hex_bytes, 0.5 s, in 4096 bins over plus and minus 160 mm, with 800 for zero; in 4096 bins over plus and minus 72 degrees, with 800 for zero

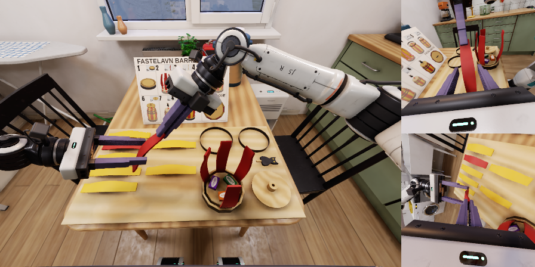R -103 306 274, -64 74 -20, 71 67 22, 5. L -172 364 252, 89 37 27, 29 0 -96, 58. Base. Head 0 49. Camera 538, 0 75 66, 100 0 0

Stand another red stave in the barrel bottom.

6B38A07E16A47E87D9FFF6D16866627D171A8359CD800800800800800
